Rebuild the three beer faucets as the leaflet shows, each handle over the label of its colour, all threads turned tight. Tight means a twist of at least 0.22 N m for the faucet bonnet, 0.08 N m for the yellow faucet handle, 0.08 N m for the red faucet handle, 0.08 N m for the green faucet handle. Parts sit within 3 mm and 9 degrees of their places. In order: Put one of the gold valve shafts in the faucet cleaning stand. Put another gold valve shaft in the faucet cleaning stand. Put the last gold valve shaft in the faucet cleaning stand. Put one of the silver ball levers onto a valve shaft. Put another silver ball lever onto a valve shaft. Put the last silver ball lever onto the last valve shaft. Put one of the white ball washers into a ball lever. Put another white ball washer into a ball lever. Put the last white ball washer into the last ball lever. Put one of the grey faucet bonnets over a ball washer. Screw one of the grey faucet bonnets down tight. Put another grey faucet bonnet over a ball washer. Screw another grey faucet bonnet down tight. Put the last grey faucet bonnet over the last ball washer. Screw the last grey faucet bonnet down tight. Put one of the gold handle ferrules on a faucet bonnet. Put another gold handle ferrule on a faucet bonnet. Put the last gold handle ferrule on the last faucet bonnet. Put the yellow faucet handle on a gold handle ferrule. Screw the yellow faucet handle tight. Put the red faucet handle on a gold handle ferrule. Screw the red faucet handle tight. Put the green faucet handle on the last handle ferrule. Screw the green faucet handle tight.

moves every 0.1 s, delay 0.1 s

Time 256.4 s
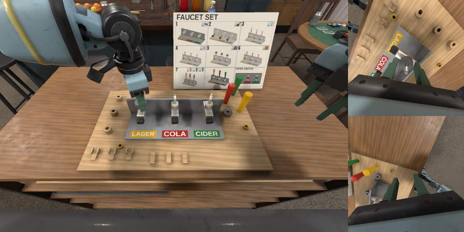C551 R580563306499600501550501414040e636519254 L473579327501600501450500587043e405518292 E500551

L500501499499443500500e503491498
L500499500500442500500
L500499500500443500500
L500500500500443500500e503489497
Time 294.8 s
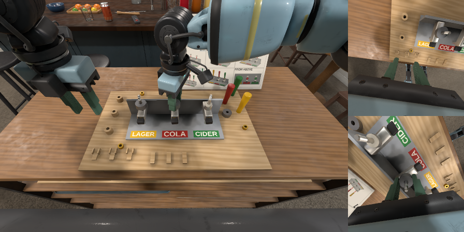C551 R500582328499600500451500413032e570515299 L447563305501600501600499494040e377521274 E500551

R498500502501557500500e496487495
R498500502501557500500
R499500502501558500500
R499500502501558500500e495486494
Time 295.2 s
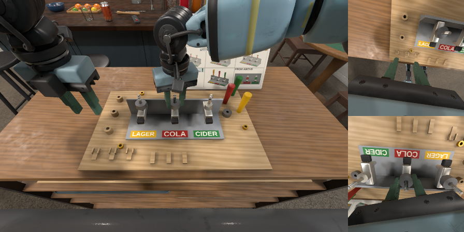C551 R500582328499600500404499471032e568510297 L447563305501600501600499494040e377521274 E500551

R499500502501558500500
R499501502501558500500
R500501502501557500500
R500501502501557500500e489484492
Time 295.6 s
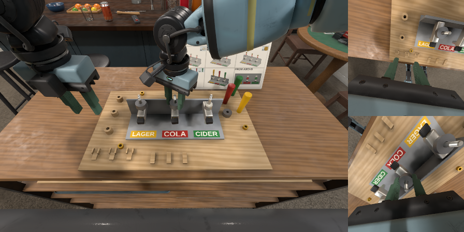C551 R500582328499600500423499564032e566505295 L447562305501600501600499494040e378521273 E500551

R500501502500557500500
R500501502500553500500
R501501502500534500500
R501500501500509500511
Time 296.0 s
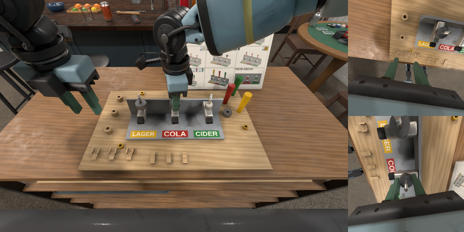C551 R500582328498600500492500600032e562498292 L447562305501600501600499494040e378521273 E500551

R501500501500478499500
R500501501500453499500
R499501500500443500500
R500500500500443501500
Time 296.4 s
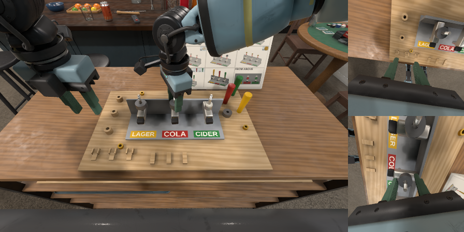C551 R500582328499600500462500593043e563500292 L447562305501600501600499494040e378521273 E500551

R500500500500443500500e508511505
R500500500500442500500
R499500500500443500500
R500500500500443500500
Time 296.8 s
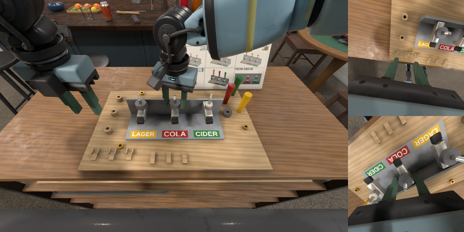C551 R500582328499600500402499519043e567506295 L447562305501600501600499494040e378521273 E500551

R500500500500443500500
R500500500500443500500e505509503
R500500500500442500500
R500500500500442500500
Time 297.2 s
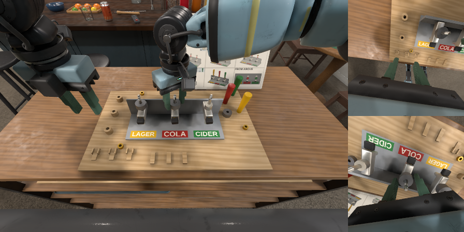C551 R500582329499600500416499446043e569512298 L447562305501600501600499494040e378521273 E500551

R500501500500443500500
R500500500500443500500e502507502
R500500500500443500500
R500500500500443500500
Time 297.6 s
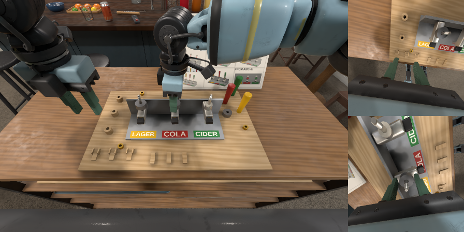C551 R500582329499600500498500400043e570516299 L447563305501600501600499494040e378521273 E500551

R500500499500442500500
R500500500500442500500
R500500500500443500500e501505502
R500500500500443500500
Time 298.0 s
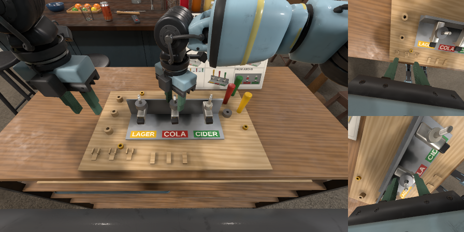C551 R500582328499600500568501427043e572521300 L447562305501600501600499494040e378521273 E500551

R500500500500442500500
R500500500500443500500
R500500501500443499500e500506501
R500500500500442499500
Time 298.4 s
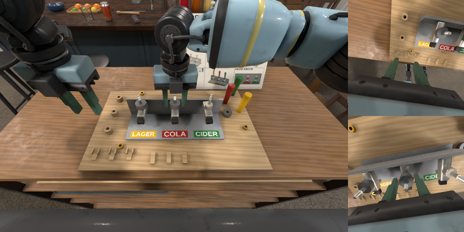C551 R500582328499600500599501516043e572524301 L447562305501600501600499494040e378521273 E500551

R499501500500443500500
R500500500500447500483e502503500
R500500500500466500500
hold
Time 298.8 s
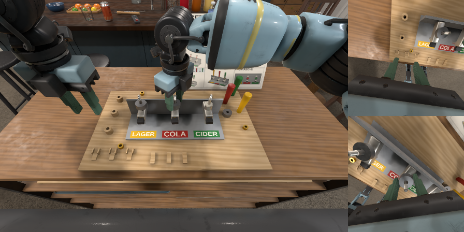C551 R500582329499600500562501579037e572526301 L447563305501600501600499494040e378521273 E500551

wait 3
R500500500500500500490
hold
hold
R500500500500524500500
R500500500500548500500
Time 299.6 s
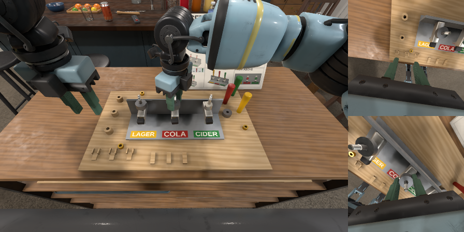C551 R500582329499600500553501585033e572526301 L447563305501600501600499494040e378521273 E500551

R500501500500557500500
R500501500500557500500e498492499
R500501500500557500500
R499501500500558500500
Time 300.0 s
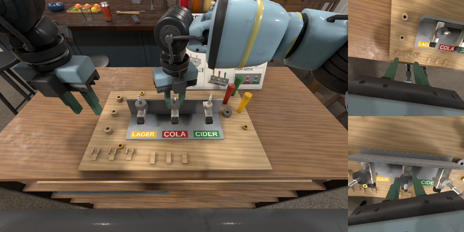C551 R500582329499600500598501521032e572524301 L447562305501600501600499494040e377521273 E500551

R499501500500557500500
R499501500500557500500
R499501500500558500500e497491498
R498501500500558500500
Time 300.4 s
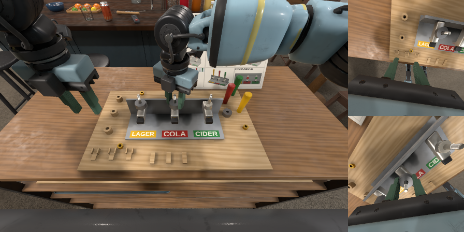C551 R500582329499600500579501439032e572521300 L447562305501600501600499494040e377521273 E500551

R498501500500557500500
R498501500500557500500e498490497
R498501501500558500500
R498501501500558500500
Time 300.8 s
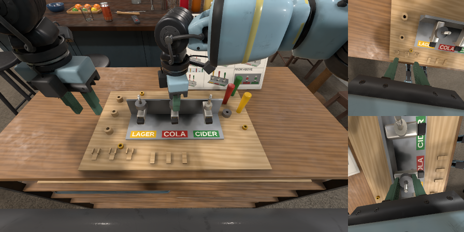C551 R500583329499600500504500400032e571518300 L447563305501600501600499494040e377521274 E500551

R498501501500557500500
R498501502501557500500e495488496
R498501502501557500500
R498501502501558500500
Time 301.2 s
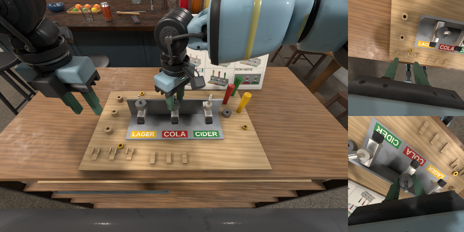C551 R500583328499600500433499425032e569513298 L447563305501600501600499494040e377521274 E500551

R498501502501558500500
R499501503501557500500e493487495
R499501503501557500500
R500501503501558500500
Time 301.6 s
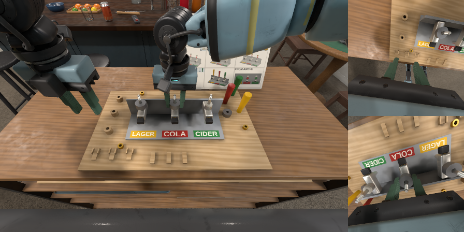C551 R500582328499600500401499514032e567508296 L447562305501600501600499494040e377521273 E500551

R500501503501558500500
R500501502501557500500e490485493
R500501502500557500500
R501501502500553500500
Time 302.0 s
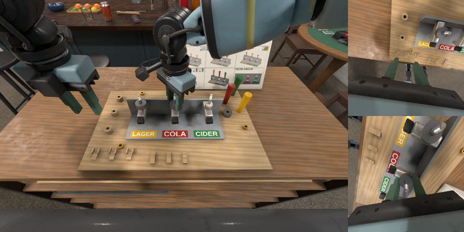C551 R500582328499600500448499585032e564502294 L447562305501600501600499494040e378521273 E500551

R501501502500534500500
R501501501500509500511
R501501501500480500500
R500500501500457500500
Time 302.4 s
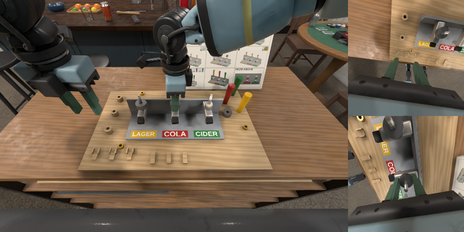C551 R500582328499600500495500600039e562499292 L447563305501600501600499494040e378521273 E500551

R500500500501448500500
R500500500501447500500e507510505
R500500500500447499500
R500500500500447499500
